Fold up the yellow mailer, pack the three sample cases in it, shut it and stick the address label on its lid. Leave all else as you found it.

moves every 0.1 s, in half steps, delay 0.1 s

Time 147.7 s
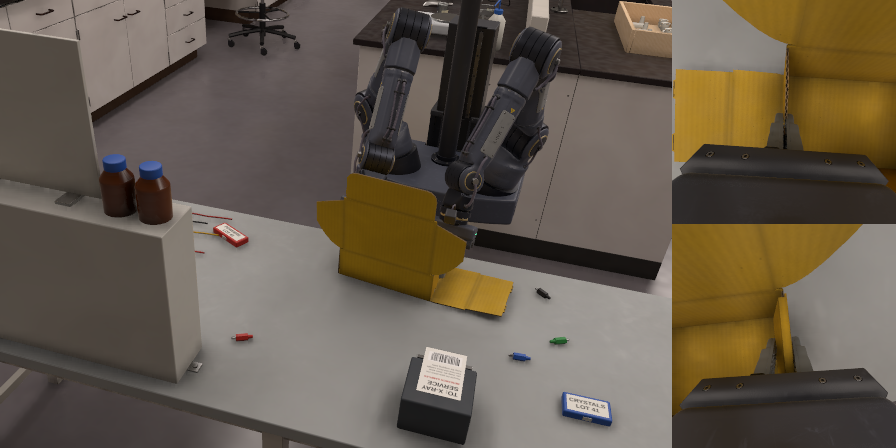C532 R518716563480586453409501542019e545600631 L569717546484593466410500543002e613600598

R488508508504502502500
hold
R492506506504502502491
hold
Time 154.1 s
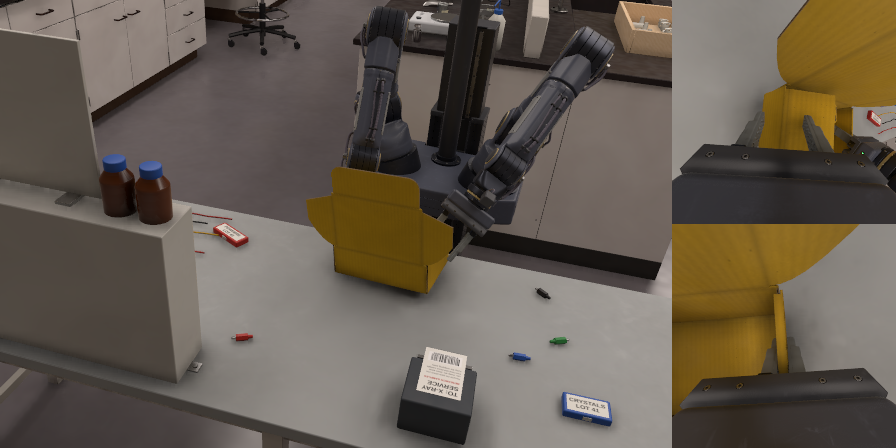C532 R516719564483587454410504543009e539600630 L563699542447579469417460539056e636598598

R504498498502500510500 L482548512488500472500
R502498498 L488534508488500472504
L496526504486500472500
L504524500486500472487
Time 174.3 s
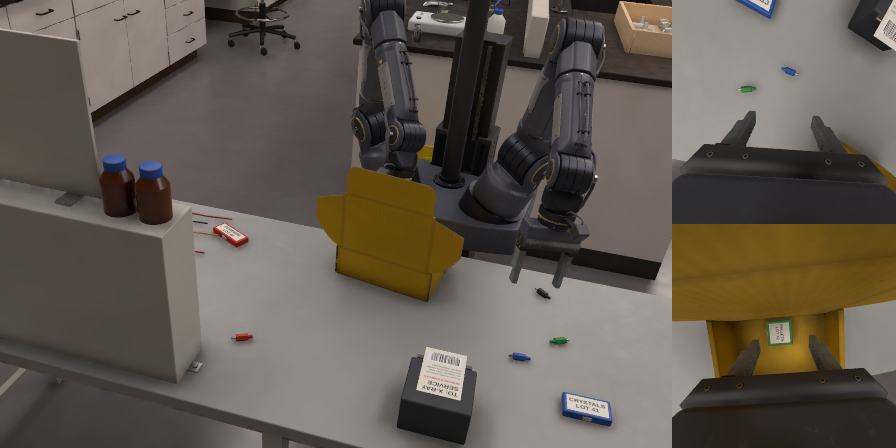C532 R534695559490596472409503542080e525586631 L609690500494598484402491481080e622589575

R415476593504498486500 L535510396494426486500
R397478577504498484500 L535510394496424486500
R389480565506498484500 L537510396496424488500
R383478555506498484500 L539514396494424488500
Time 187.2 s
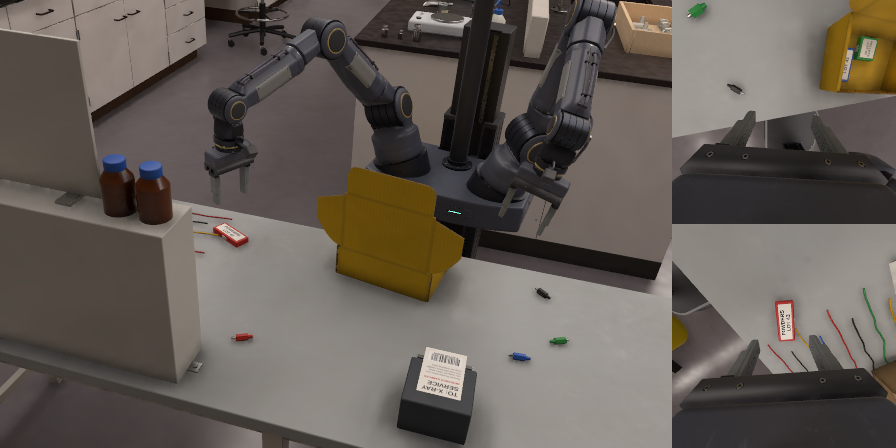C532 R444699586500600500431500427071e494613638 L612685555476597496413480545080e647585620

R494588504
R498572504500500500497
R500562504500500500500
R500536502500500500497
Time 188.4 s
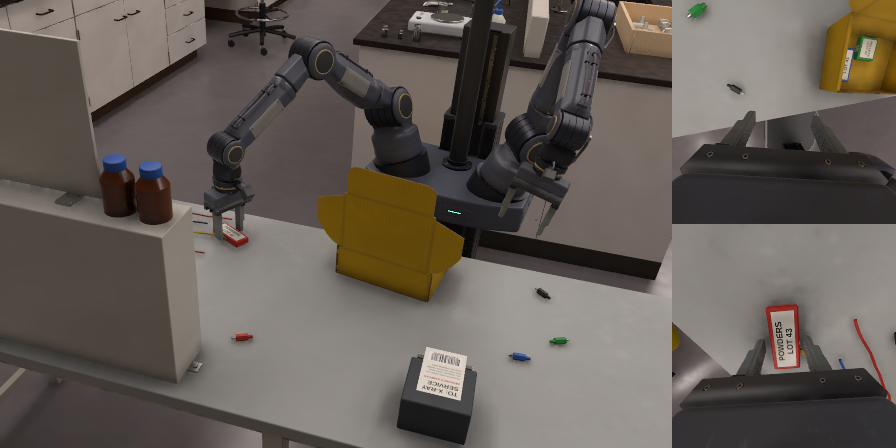C532 R443721587500600500431500428053e490620634 L611685555476597496413480545080e647585620

hold
R500498502500500500497
hold
R502498502500500500497
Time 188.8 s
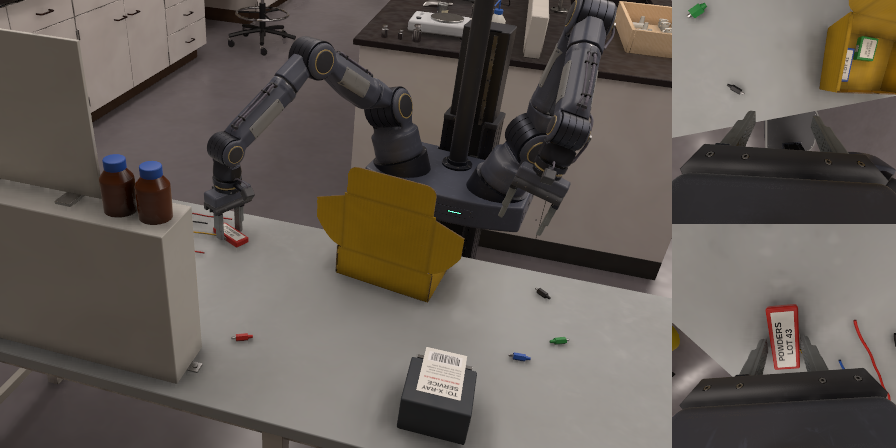C532 R443721587500600500431500428047e490621634 L611685555476597496413480545080e647585620

hold
R502498500500500500497
hold
R500498502500500500497
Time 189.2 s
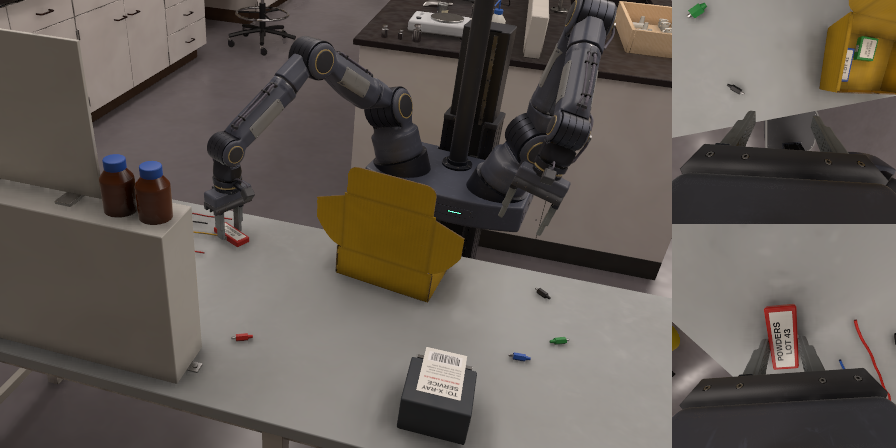C532 R443721587500600500431500428041e490621634 L611685555476597496413480545080e647585620

hold
R500498502500500500497
hold
R502484500498500502497
R502460502498500502497
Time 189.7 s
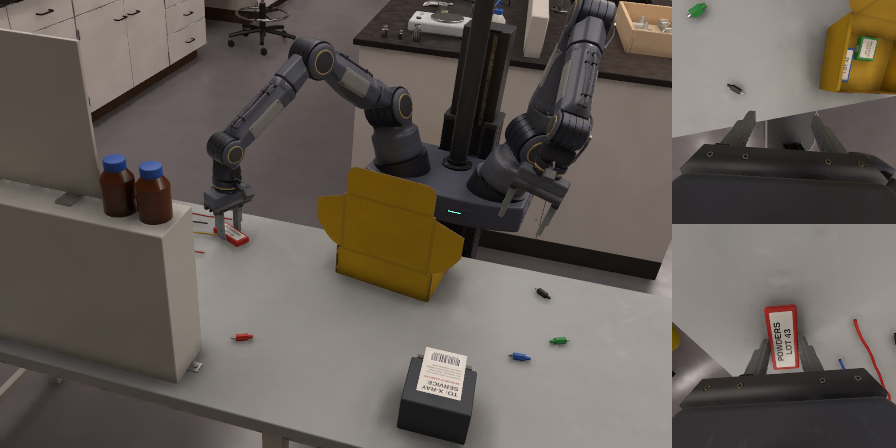C532 R443721587500600500431501428039e490620634 L611685555476597496413480545080e647585620

R502428502500500500500
R502402502500500500497
R526394496500510500500
R570410491500526500500
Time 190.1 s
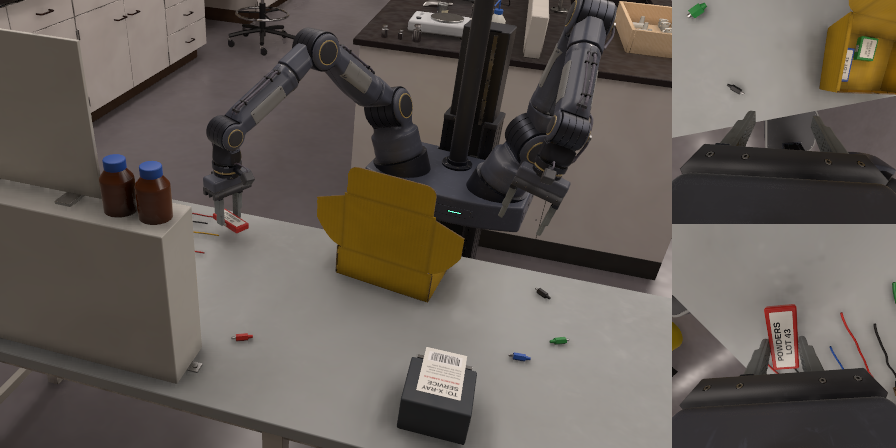C532 R443708587500600500431499428039e493615637 L611685555476597496413480545080e647585620

R608436493500540500500e570436517
R626462507500546500500e574436525
R628482521500544498500e568444533
R630492529500544498500
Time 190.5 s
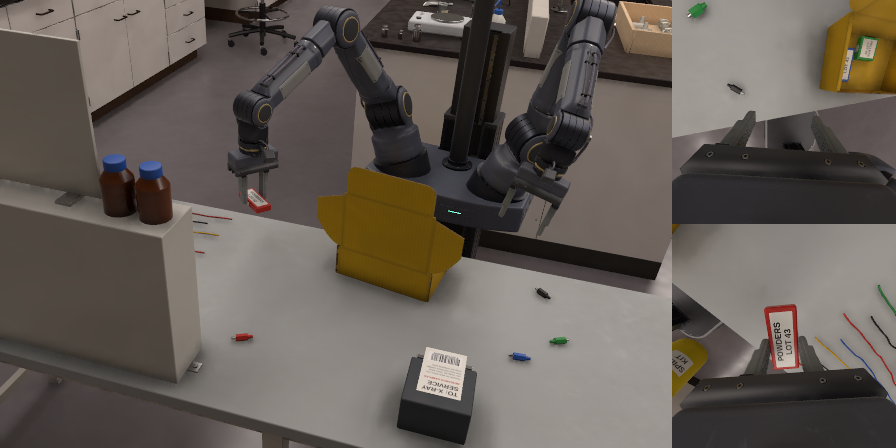C532 R465694586499600499413499450039e509599644 L612685555476597496413480545080e647585620

R632498517500546498500
R634500495502550500500
R626500471502552500500
R628500455500554498500
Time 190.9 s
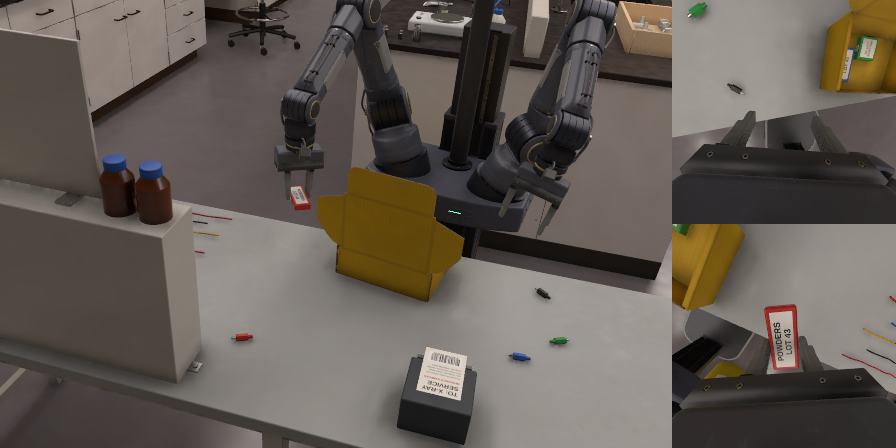C532 R492694588499600500402499481039e521592647 L611685555476597496413480545080e647585620

R622500447500556498500
R621500443500556498500
R611504441500552500500e572512453
R595508443500546500500e568518451
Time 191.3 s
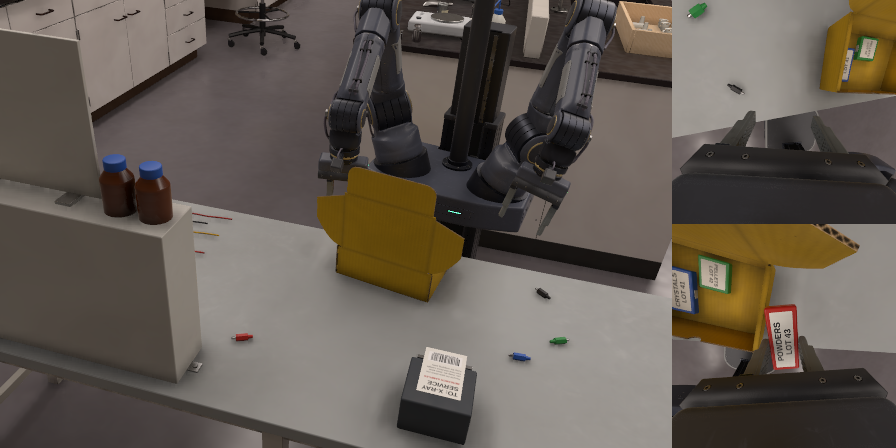C532 R517694576500600500402500521039e535593639 L612685555476597496413480545080e647585620

R570510453498536500500
R542508470498522498500
R520504486498512498500
hold
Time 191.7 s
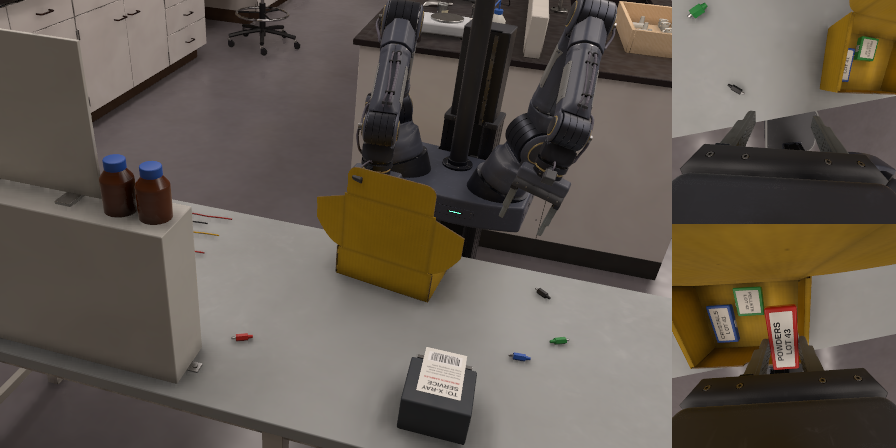C532 R530696568500600500409500542039e543596633 L612685555476597496413480545080e647585620

R502500500
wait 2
R498498502
hold
R496496502
hold
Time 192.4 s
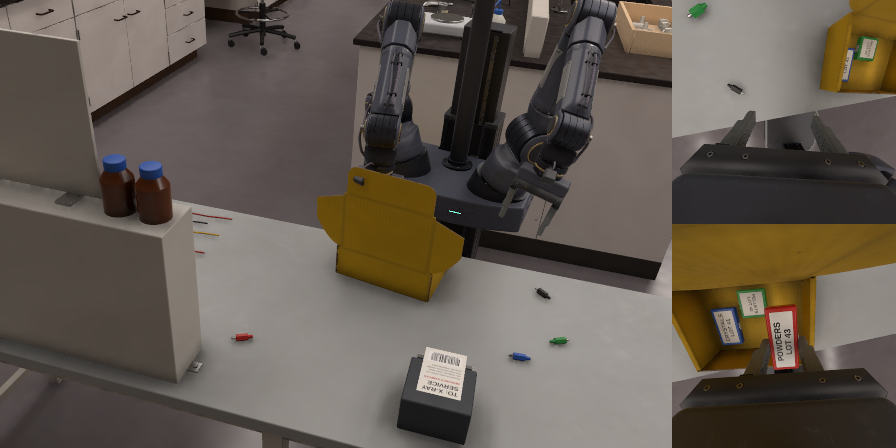C532 R531696567500600500410500543039e543596633 L612685555475597496413480545080e647585620

hold
hold
R498538504
R496578506
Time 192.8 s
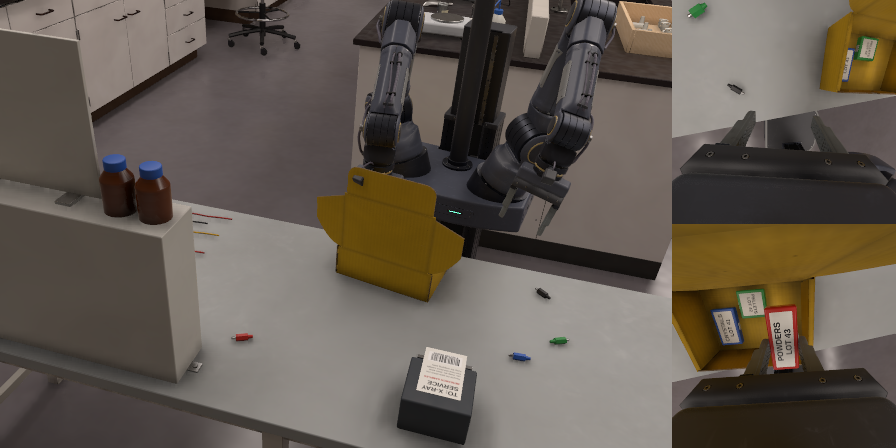C532 R530696567500600499410500543039e542597632 L612685555476597496413480545080e647585620

R496598506502500500500
R500592504
R500574504
R500552504498500500508
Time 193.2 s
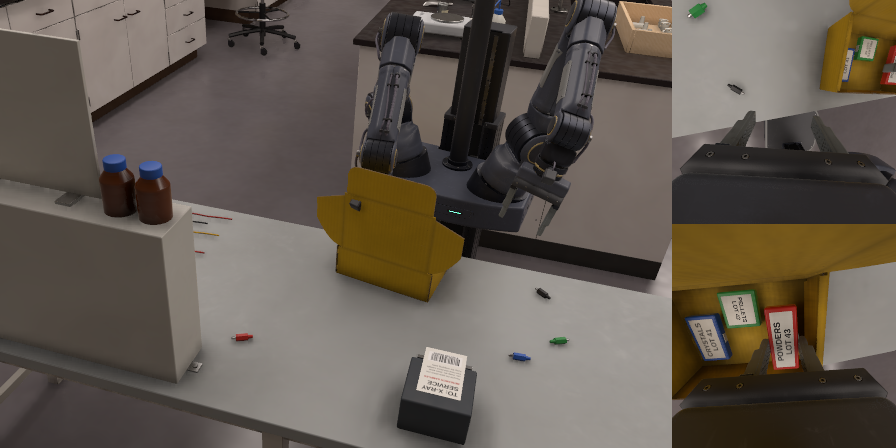C532 R530716568500600501410500543039e542604623 L612685555476597496413480545080e647585620

R500526502
hold
hold
hold
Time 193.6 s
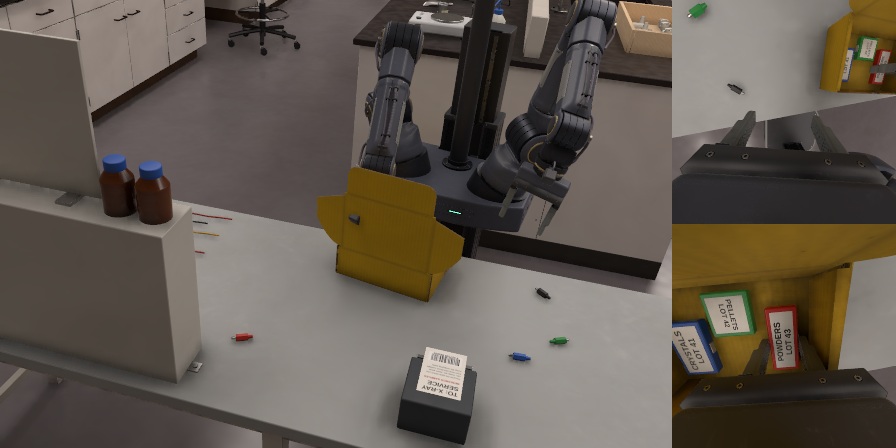C532 R530721568500600500410500543047e542606621 L612685555475597496413480545080e647585620

hold
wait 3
R502500502
hold
hold
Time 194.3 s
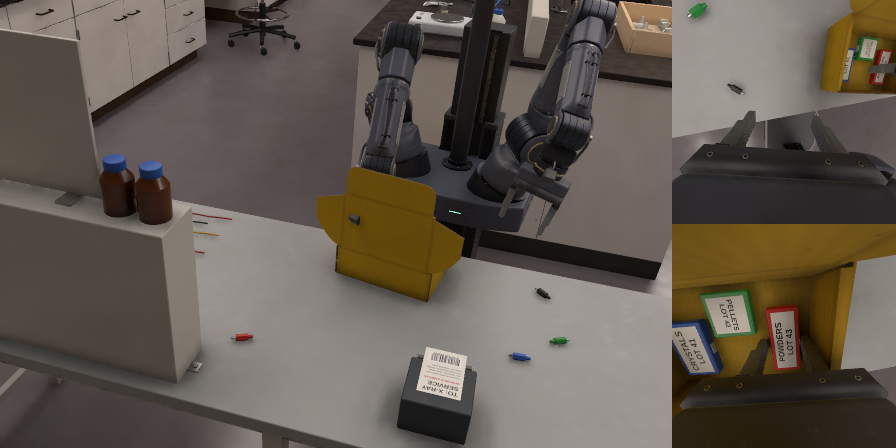C532 R530721568500600500410500543047e542606621 L612685555476597496413480545080e647585620

hold
R500466502 L476484492492524510497
R500430502 L452468482486548520500
R500390500 L440460477482558524500
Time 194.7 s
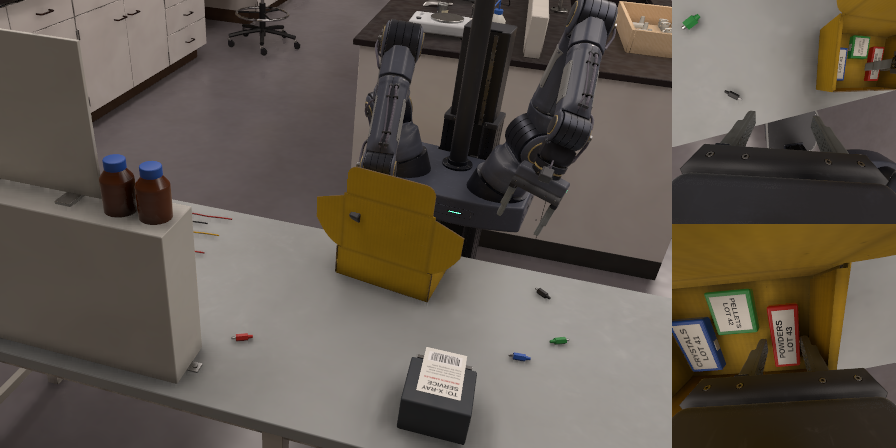C532 R530714568500600500410500543047e542602625 L607682553469595496423477560080e647586619

R498372502498496500540 L440462477482558526500
R490374510488476496540e477448582 L440462477482560526497
R482394518476454492540e451450596 L442462479482560526497
R478404522468442488540e433458603 L440462481482558526500
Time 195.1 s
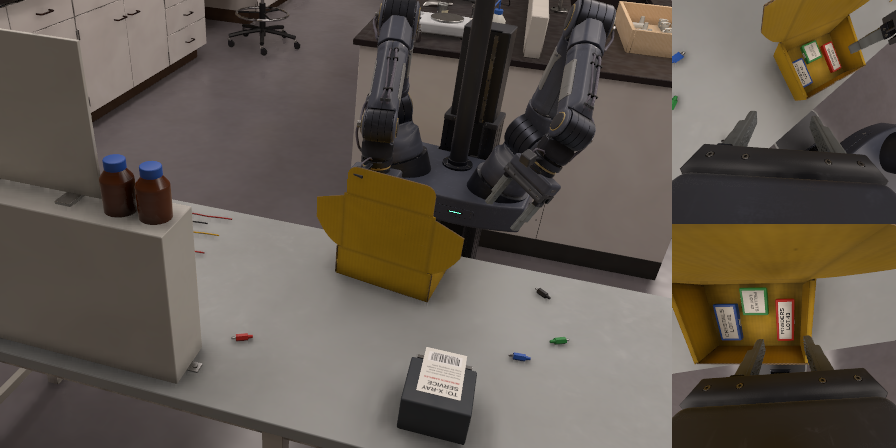C532 R529690569504600491404506527070e537592641 L595675548452587502460475588074e643586613

R478404522466438488530 L442462481480558526497
R478402524466438488500 L442462477480560526500
R480404524468438488500 L442464471482558526497
R482402524466438488500 L442472449482558524500
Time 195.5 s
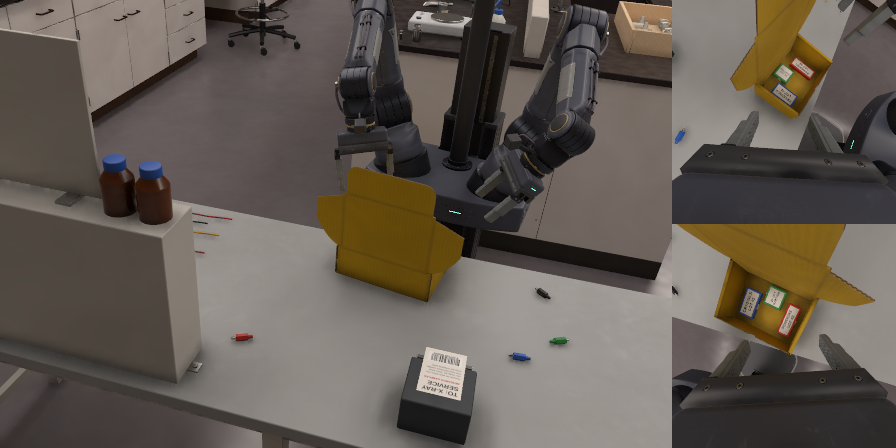C532 R524670573521594473403516481100e523587662 L583667543440579514503484599068e637589604

R482400524466438488500 L443480427484554524497
R482400524466438488500 L449488418486546520500e439562401
R480406518466436488500 L459494424488536516497e449564412
R474424488466438488500 L472498446492524512500
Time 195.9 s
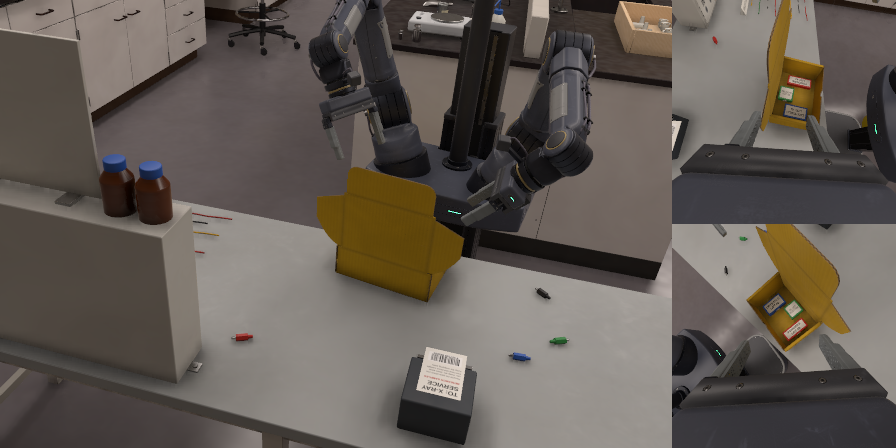C532 R520650578543583465423514438100e517588672 L572664528437572528538497593062e625601585

R466446452468440490500 L486498470496512508497
R465474426474450490500 L496498488
R465490422478460492500 L498498498498500500497
R477500442484474494500
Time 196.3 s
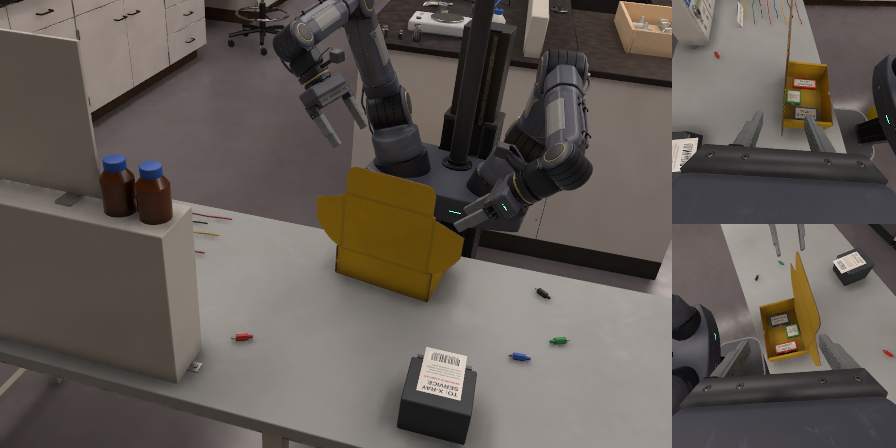C532 R512642565560573469451503413100e511594654 L570665523436571531543500590056e623605580

R486502466490484496500 L502498504500500500497
R496500488
R500500496 L502498502500500500497
hold
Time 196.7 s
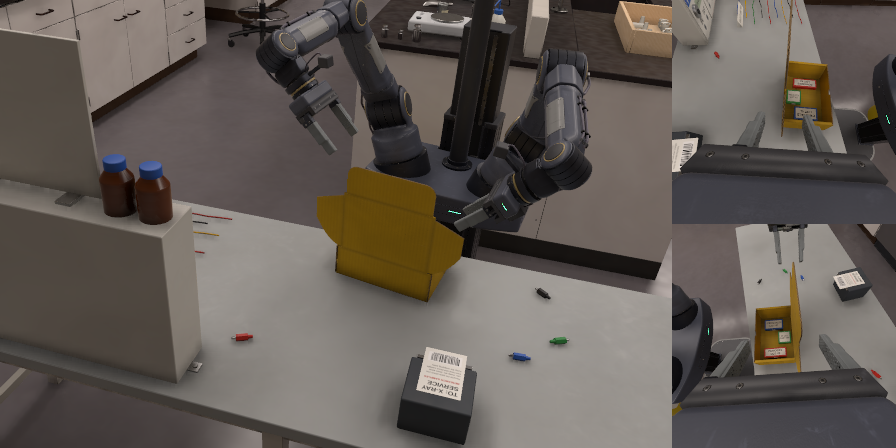C532 R510643560564571470458500409100e509597648 L570665523436571531543500590050e624604580

hold
hold
hold
R526518490 L482520510500500500480
R552538480 L462542520
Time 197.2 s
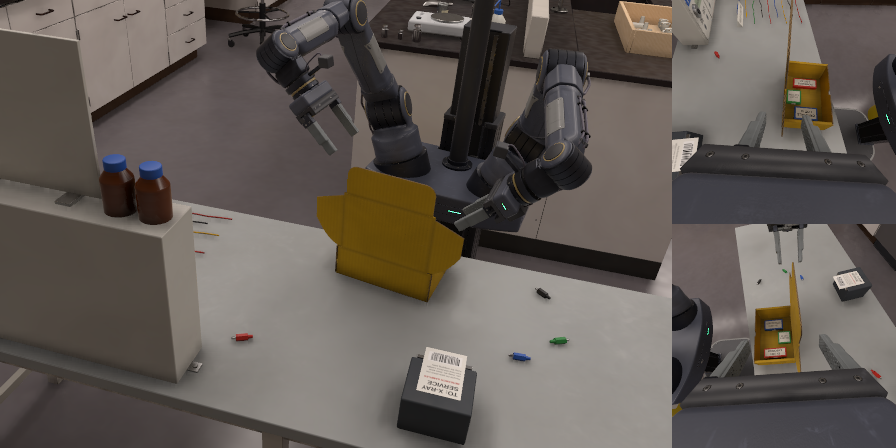C532 R512644560564571470457500410100e509597648 L569666524436571530543500590036e623605580

R566550475e522498484 L450554526
R564546477 L452552526
R566540477 L452552526
R570530477 L456546524498500500470
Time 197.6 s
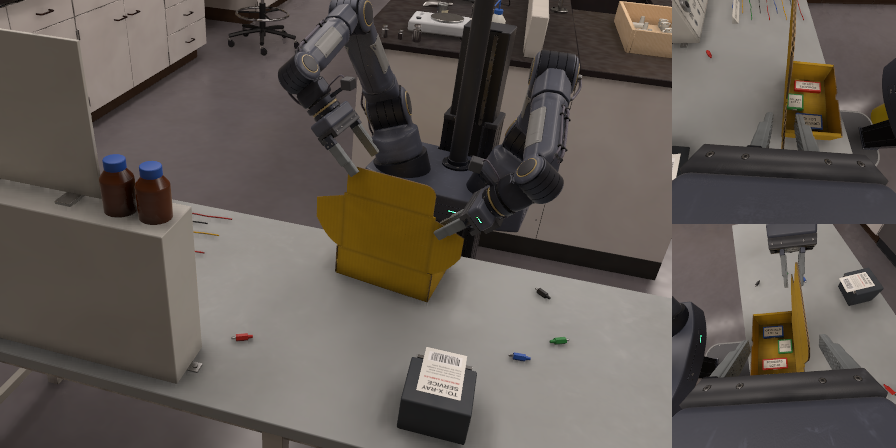C532 R525654554564571470457500410100e513597645 L558677529436571531543500590030e618606580

R576516475 L472530516
R572504477
R550498486
R522498498
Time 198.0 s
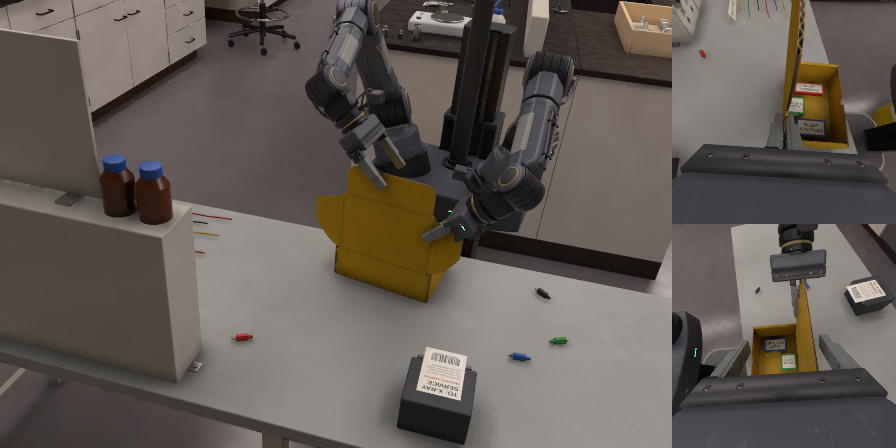C532 R539656549564571470457501410100e517596642 L555681531436571530543500590003e617607580

R510498520
R516498538
R520504546
R520512542 L500500500
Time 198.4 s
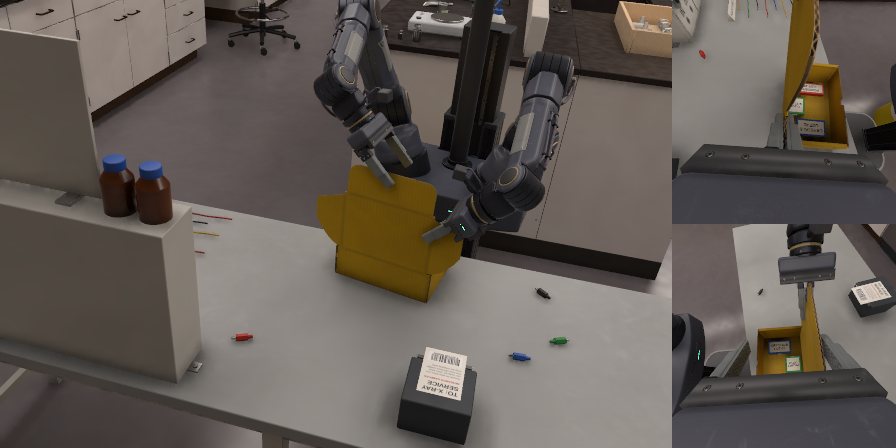C532 R542656555564571469457500410100e517594647 L555681531437571531544501590003e617607580

R518522538
R516532536
R512544530
R508550522504500500500
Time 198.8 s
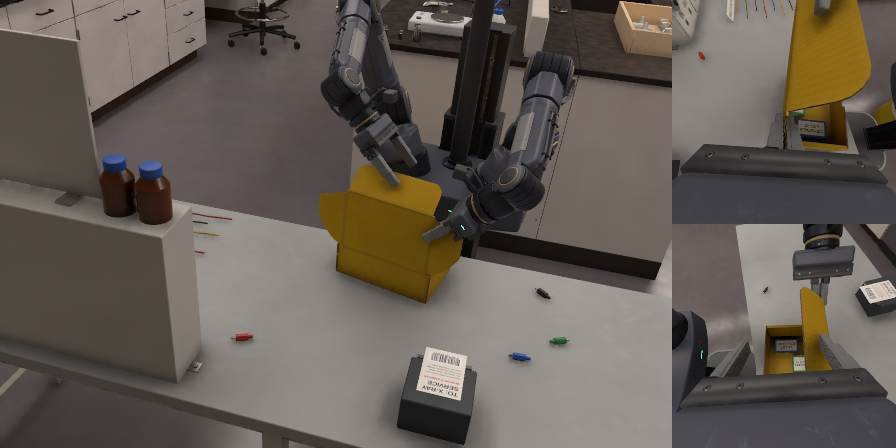C532 R545661561564570469457498410100e517592652 L555681531437571531545501589003e616607580

R504550512 L502500498502496500500
R500548506e502508478
R498548496
R488538492
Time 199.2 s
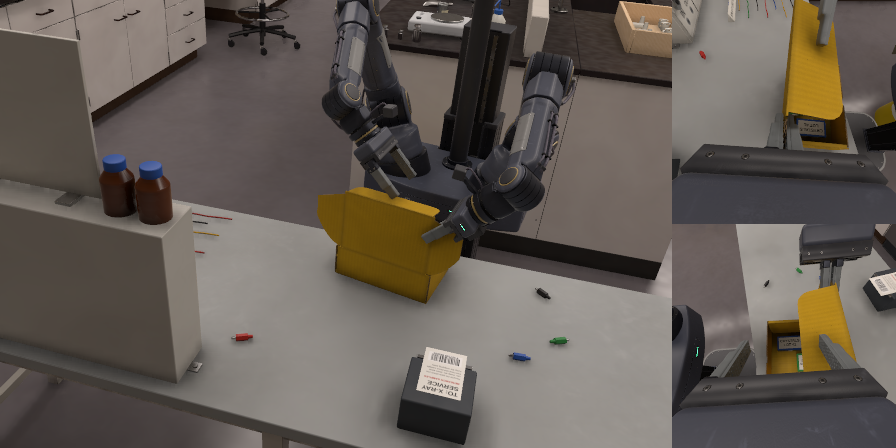C532 R545670561564570468457498410100e516593649 L555681531436571530544501590003e617607580

R464496508
R436448529
R416418541502502502500
R412420539504502504460 L502500504500500500528
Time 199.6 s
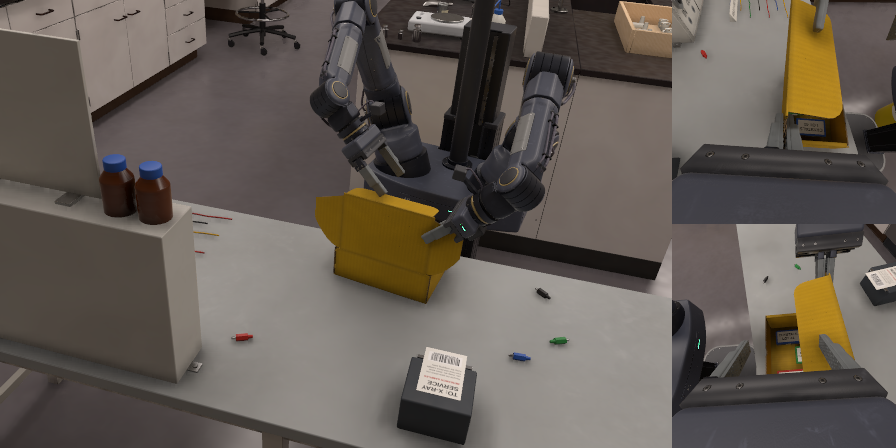C532 R534663565564571469457499410100e514592655 L555681530436571530543501590002e617607580

R400454515508500514460
R384490489514500526460
R374516473518500534500
R380530467518500536500 L504500500500502498500
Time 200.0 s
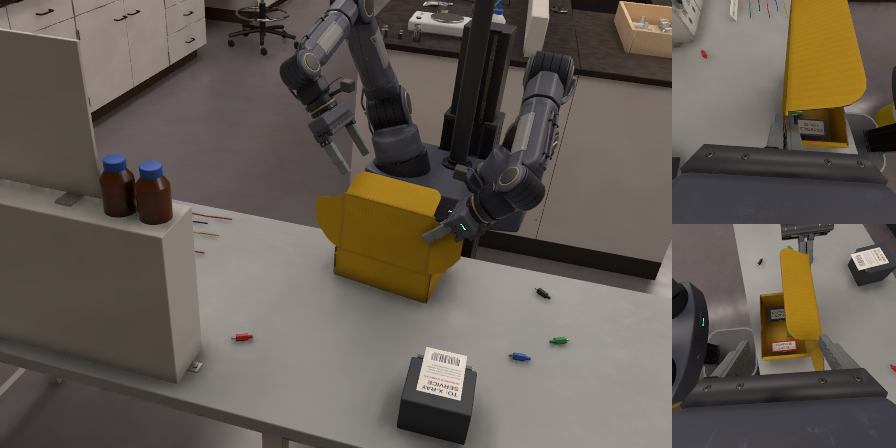C532 R512658565552582476457500410084e512595650 L555681530436571530543501590012e617607580

R406552467514500530460 L518498494496500488500
R438572467510500524460e501536432 L536496486490500476500e484490516
R484584476506500514500 L544496484484500470500e480488520
R516580482 L546496484484500470500e482490518
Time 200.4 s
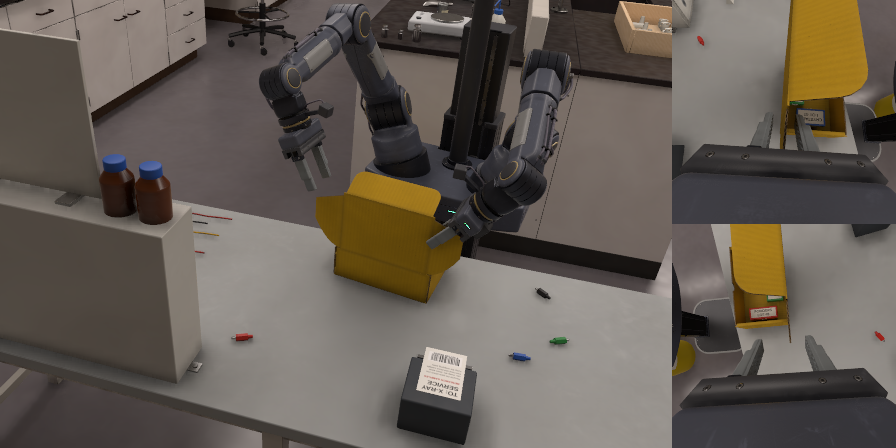C532 R498672558537591483457500410049e511601637 L560681528446581525543500590031e614605583

R524562490 L548496482484500470500
R516536494498500502466 L546496482486500470470
R508514498 L528498490492500480500
hold
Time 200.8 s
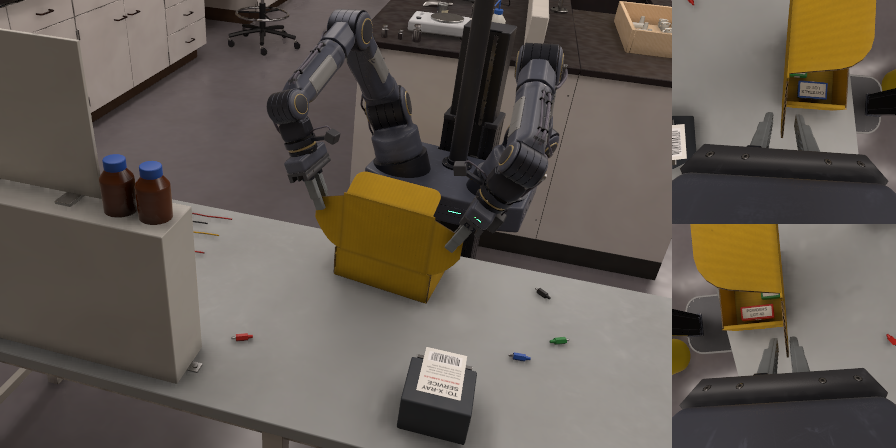C532 R501681557536592482457500410003e512603635 L569681524463591518543500590022e612603586

hold
hold
hold
hold
hold
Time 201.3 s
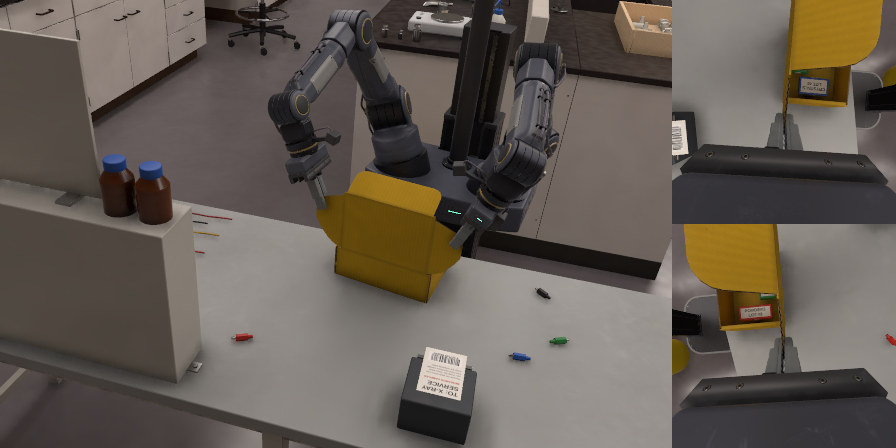C532 R501681557536592482457500410002e512603635 L569681524463591517543500590002e612603586

hold
L502500504
L500502506
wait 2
L500502504
hold
R502500502500504500500 L500502506500498500500
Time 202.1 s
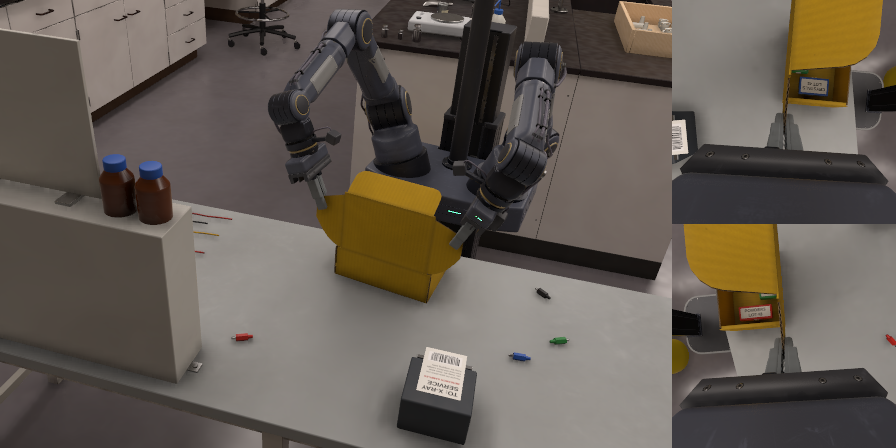C532 R501681557536592482457500410002e512603635 L569681524463591517542500591002e612603586

R506500508500526500500 L502502512500476500500
R512500514500550500500 L504502520500452500500
R518500520498568500500 L504504528500434502500
R524500522498574500500 L502504532500426502500e503458572
